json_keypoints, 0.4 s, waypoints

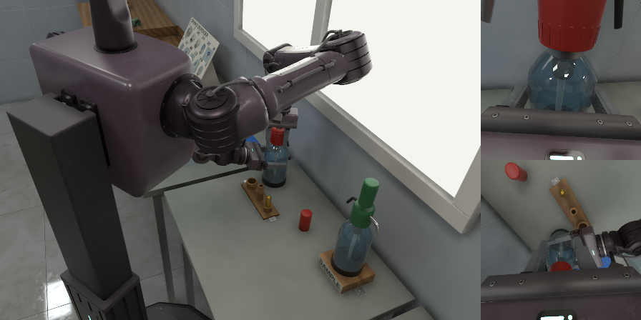R 498 -134 233, 0 0 -100, -50 87 0, 42. L 593 -101 104, 71 -67 -21, -69 -73 0, 87. Base. Camera -394 -595 927, 66 44 -61, 57 -82 2
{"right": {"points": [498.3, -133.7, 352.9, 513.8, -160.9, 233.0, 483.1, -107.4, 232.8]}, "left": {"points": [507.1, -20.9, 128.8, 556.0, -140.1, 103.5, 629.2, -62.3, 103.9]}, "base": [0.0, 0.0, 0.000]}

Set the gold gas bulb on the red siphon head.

{"right": {"points": [429.1, -164.4, 230.5, 447.6, -187.8, 110.2, 408.8, -139.8, 110.8]}, "left": {"points": [506.8, -21.4, 129.2, 560.9, -135.3, 104.4, 624.0, -68.3, 104.8]}, "base": [-0.1, 0.1, 0.000]}
